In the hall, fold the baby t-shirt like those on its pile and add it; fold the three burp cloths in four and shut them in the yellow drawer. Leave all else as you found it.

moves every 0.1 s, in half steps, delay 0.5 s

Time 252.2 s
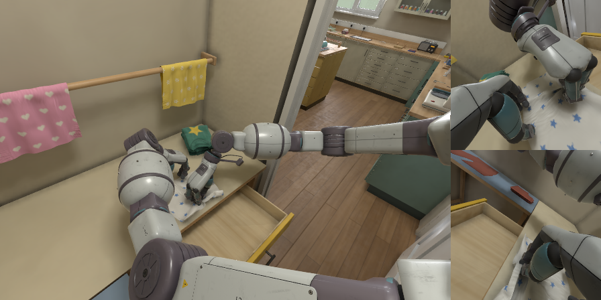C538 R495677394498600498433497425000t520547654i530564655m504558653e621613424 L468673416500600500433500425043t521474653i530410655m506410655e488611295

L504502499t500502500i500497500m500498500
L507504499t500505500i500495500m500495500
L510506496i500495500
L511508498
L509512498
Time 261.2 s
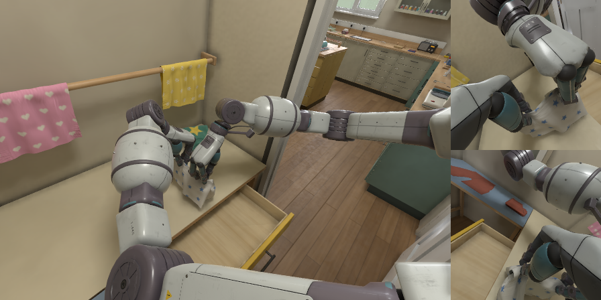C538 R499643391500600500432500427000t520547654i530564655m504559653e622601433 L476645412500600500431500427000t521453654i531436655m506439653e481607289

R550494472 L547494472
R555494468e545494509 L556496470
R559498467 L560500469
R559498467 L562500467
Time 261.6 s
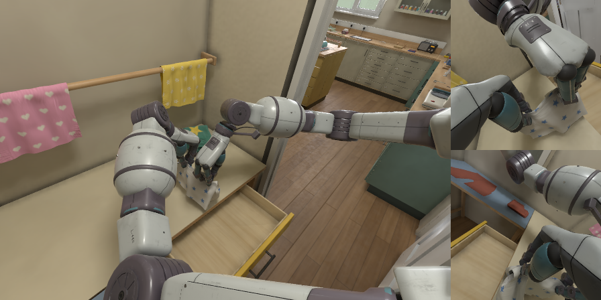C538 R504642387500600500432500427000t520547654i530564655m504559653e627601434 L482644409500600500431500427000t521453654i531436655m506439653e482609285

R565502467 L565504465
R570506465 L570506465
R573510465 L572510466
R574512467 L572512466
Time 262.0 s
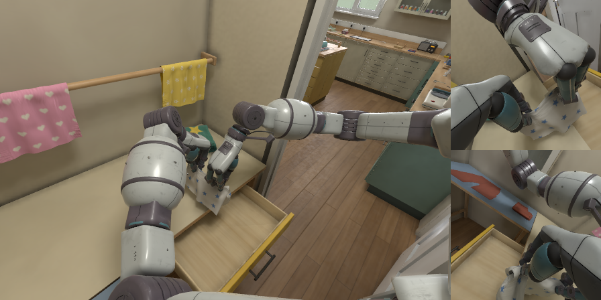C538 R516641381500600500432500427000t520547654i530564655m504559653e637601435 L493643403500600501431500427000t521453654i531436655m506439653e483613277

R570514471 L569516469
R561518473 L563520474
R550522478 L549520481
R538526486 L535524485
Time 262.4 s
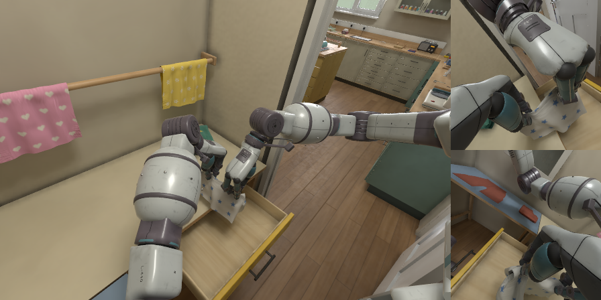C538 R530642373500600500432500427000t520547654i530564655m504559653e649600435 L507644395500600501432500427000t521453654i531436655m506439653e485618270

R528538489 L523538490
R517550493 L516552494
R512566495 L512566495
R507570499 L507568496
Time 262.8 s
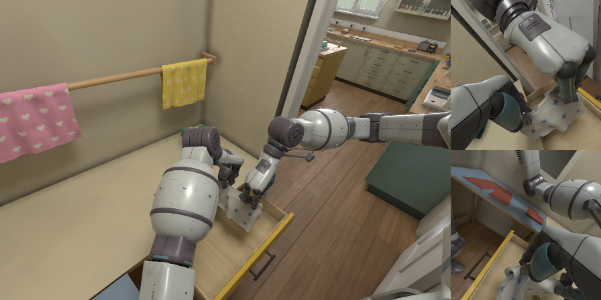C538 R543646368500600500432500427000t520547654i530564655m504559653e661600434 L521648390500600501431501427000t521453654i531436655m506439653e489623265

R504566499 L504564499
R502554499 L500554500
R499544498 L499544498
R499536498 L499536498
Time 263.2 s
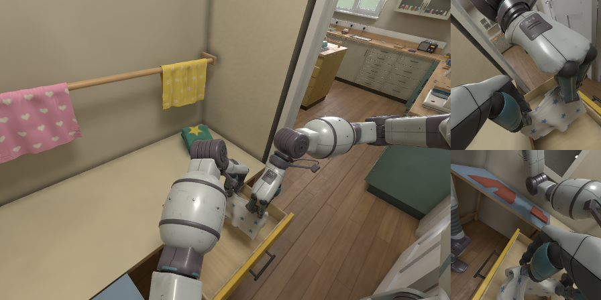C538 R548656366500600500432500427000t520547654i530564655m504559653e666602432 L525658388501600500431501427000t521453654i531436655m506439653e492627262

R499528498 L499526498
R500520500 L499520498
R500510500 L499512498
Re500496503
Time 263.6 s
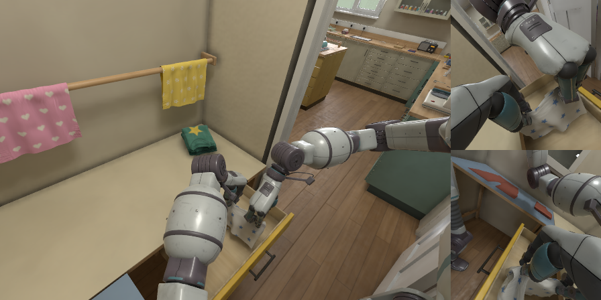C538 R548668366500600499432500427000t520547654i530564655m504559653e667606429 L525670388501600500431501427000t521453654i531436655m506439653e495630260

hold
R500500500
hold
hold
